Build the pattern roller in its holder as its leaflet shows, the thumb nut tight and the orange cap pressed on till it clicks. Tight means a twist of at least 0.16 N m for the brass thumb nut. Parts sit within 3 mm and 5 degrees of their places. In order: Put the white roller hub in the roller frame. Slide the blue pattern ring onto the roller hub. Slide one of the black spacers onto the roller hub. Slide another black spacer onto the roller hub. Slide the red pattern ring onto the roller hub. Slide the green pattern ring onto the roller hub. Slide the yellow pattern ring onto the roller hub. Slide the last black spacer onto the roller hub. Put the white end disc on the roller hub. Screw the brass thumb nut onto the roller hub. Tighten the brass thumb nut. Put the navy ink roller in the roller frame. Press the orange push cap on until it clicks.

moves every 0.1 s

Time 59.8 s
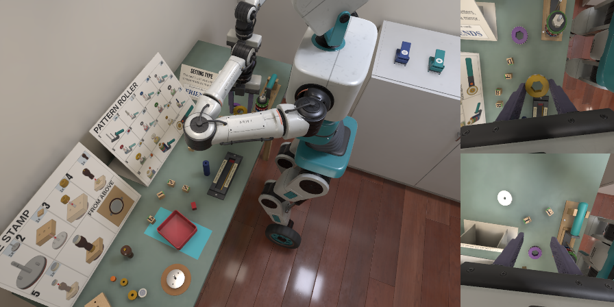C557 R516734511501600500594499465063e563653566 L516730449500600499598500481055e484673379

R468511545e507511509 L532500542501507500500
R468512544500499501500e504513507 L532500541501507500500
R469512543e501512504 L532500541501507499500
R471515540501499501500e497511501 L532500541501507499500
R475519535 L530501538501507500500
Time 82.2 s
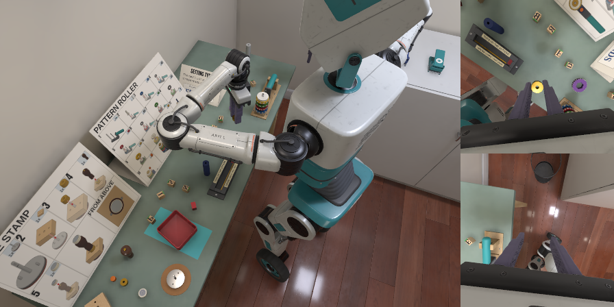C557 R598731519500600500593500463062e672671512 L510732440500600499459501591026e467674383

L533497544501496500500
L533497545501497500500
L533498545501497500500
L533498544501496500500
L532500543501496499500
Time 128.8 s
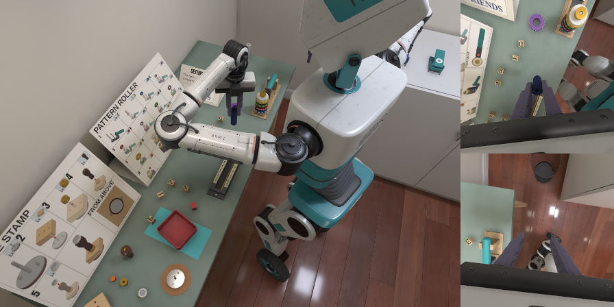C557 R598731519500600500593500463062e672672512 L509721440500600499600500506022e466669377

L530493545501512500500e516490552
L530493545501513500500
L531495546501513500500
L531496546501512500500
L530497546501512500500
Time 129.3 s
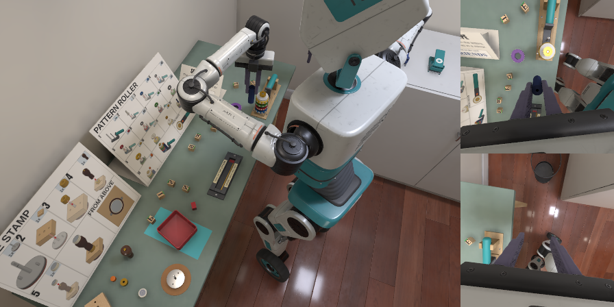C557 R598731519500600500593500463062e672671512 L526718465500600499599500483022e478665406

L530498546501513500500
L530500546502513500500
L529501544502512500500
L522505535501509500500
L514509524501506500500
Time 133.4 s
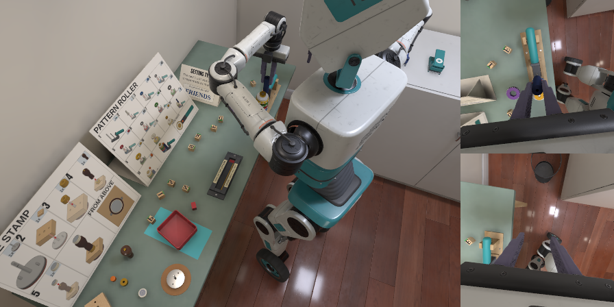C557 R598731519500600500593500463062e673672512 L542730488500600500592499462022e499669427

L500504501
L500510500
L500517500
L500521500
L501523500
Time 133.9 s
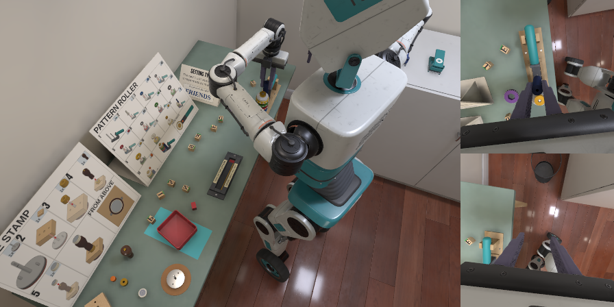C557 R598731519500600500593500463062e673672512 L542737489500600499592499462022e499672427

L500524500
L500523500501500500500
L500521500
L500515500
L500509501
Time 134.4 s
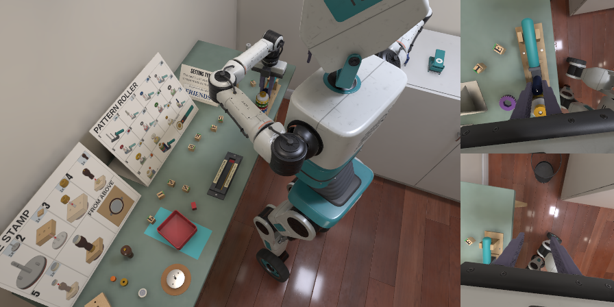C557 R598731519500600500593500463062e673672512 L542748488500600500592500462022e498678427

hold
hold
hold
L500500500500500500515
hold
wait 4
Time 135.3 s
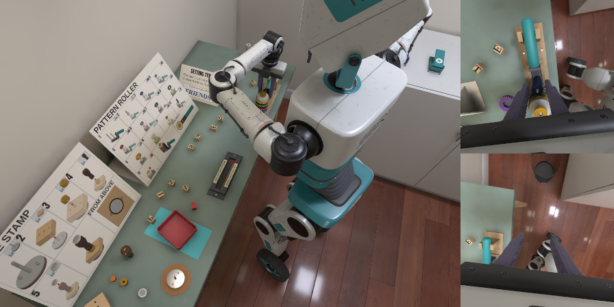C557 R598731519500600500593500463062e673672512 L542749489500600500592500462037e498678427

hold
hold
L500482500500499500500
L499465499500498500495
L496459494500496500500
L491464487500495500500e489487492
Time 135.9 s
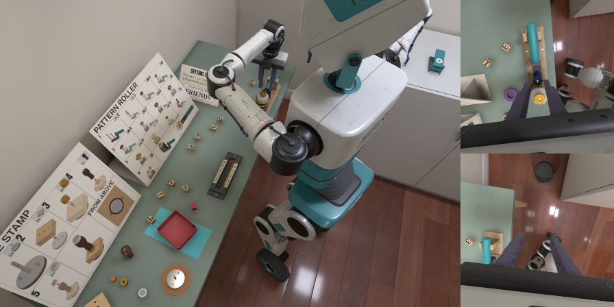C557 R598731519500600500593500463062e673672512 L541735487500600501594500466032e497672426

L482478474500494500500e477493482
L473492463499494500500
L469499457499494500500
L469501455499494500500
L469502454499494500500
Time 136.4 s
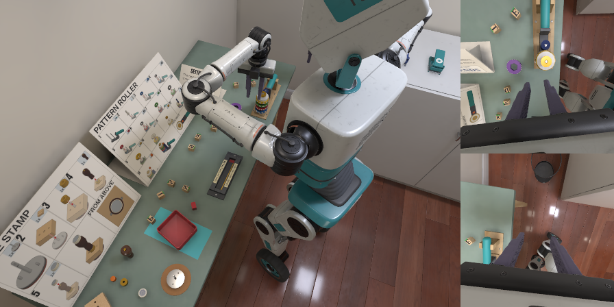C557 R598731519500600500593500463062e673672512 L528731468500600501597500475032e480670410

L469502455499494500500
L469502455499494500500
L469503455499494500500
L469504455499493500500
L469504455498493500500
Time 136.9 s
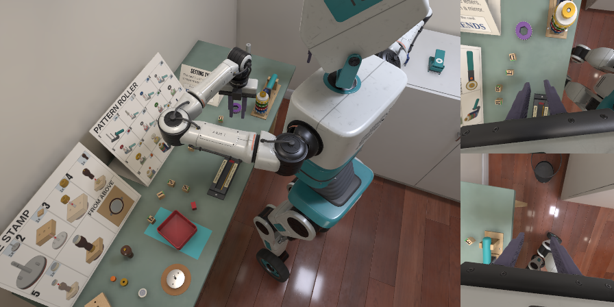C557 R598731519500600500593500463062e673672512 L509732442500600501599500489032e467672383

L469504455498494500500
L469503455499494500500
L469503455499494500500
L469503455499494500500
L469503456499494500500
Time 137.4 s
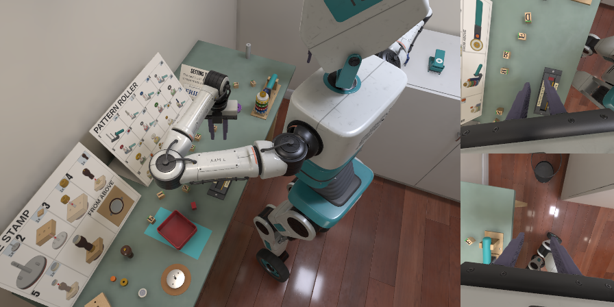C557 R598731519500600500593500463062e673672512 L494734420500600501600500499032e466675350

L469503456499494500500
L469503456499494500500
L469503456499494500500
L469503456499494500500
L468503456500494501500
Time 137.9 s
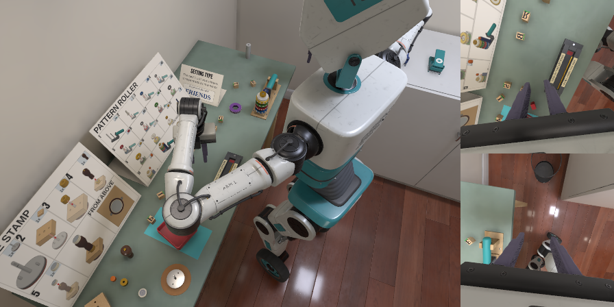C557 R598731519500600500593500463062e673672512 L477735396501600500599499510032e477676321

L469503455500494501500
L469503455499493500500
L469503456499493500500
L469503457499494500500e523500478
L469502456499494501500e521502482
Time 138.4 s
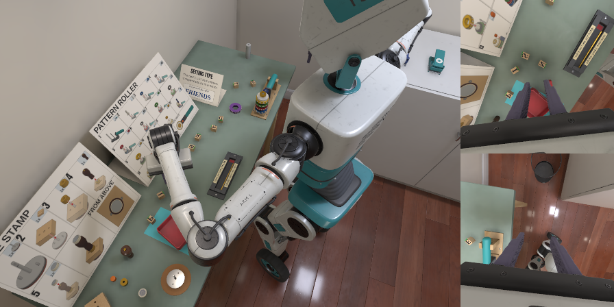C557 R598731519500600500593500463062e673672512 L459737369501600500597499523032e492674303

L469502456499494501500e518501485
L469503456500494501500e515500488
L469503456500494500500e511500492
L469503456499494500500e508500495
L469503456499494501500e504500497
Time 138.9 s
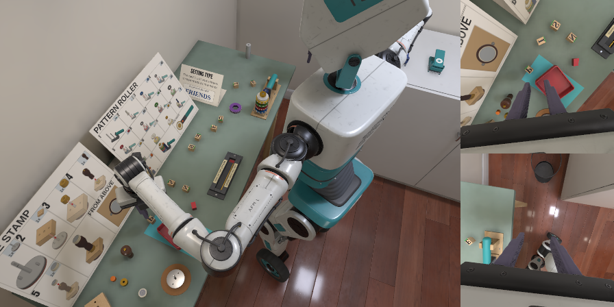C557 R598731519500600500593500463062e673672512 L442738345501600500594499534032e500675298

L469503456499494501500
L469503456499493501500
L468503456499493501500
L468502456500494501500
L468503456500494501500
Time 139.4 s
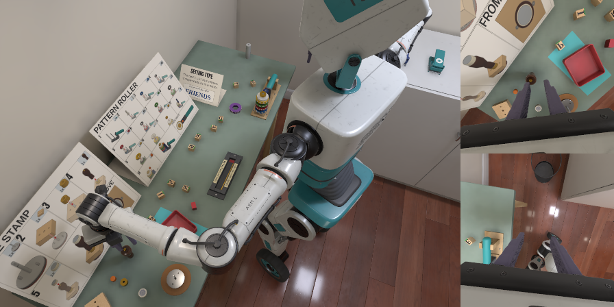C557 R598731519500600500593500463062e673672512 L425740320501600501589499545032e498674299

L469504457499494501500
L472507462499495501500
L476512468499496501500
L483523479499497501500
L490533490
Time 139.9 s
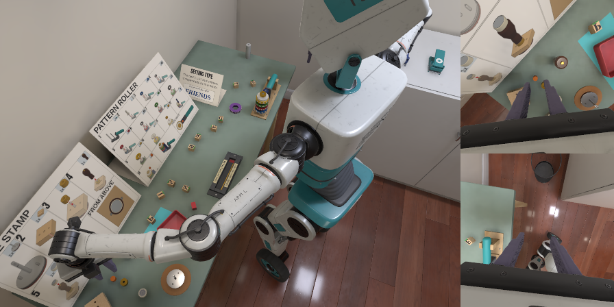C557 R598731519500600500593500463062e673672512 L414748303501600501585499552032e489675307

L495531496499499501500
L498523499
L500512500
hold
hold
